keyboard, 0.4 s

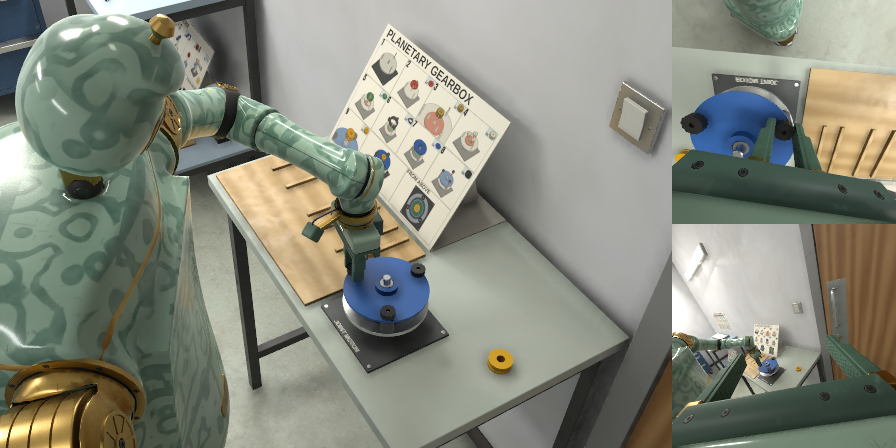R 140 549 268, 32 7 94, 94 6 -33, 110. L 36 960 906, 0 100 1, -35 0 94, 24. Base. Camera 1867, 0 69 73, 100 0 0

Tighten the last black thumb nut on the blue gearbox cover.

L> e50 x24
